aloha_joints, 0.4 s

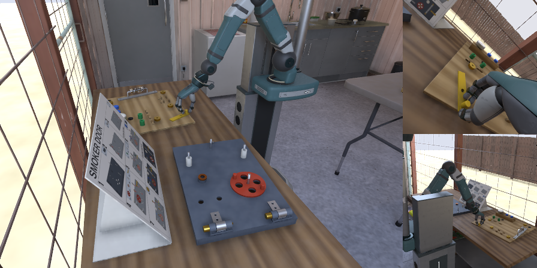R joints 96 28 125 -10 0, 22 -497 30, 0 0 -100, -11 -99 0, 21, tips 15 29 124, 24 65 125, 6 65 125. Torso joints 631. Base. Camera 1078 -796 581, -80 29 -53, 33 94 1
[1.677, 0.483, 2.188, -0.176, 0.000, 0.22, 0.015, 0.029, 0.124, 0.024, 0.065, 0.125, 0.006, 0.065, 0.125, 0.631, 0.000, 0.000, 0.000]

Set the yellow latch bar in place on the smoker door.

[1.677, 0.484, 2.188, -0.176, 0.000, 0.07, 0.015, 0.035, 0.124, 0.024, 0.055, 0.126, 0.006, 0.056, 0.125, 0.630, 0.000, 0.000, 0.000]
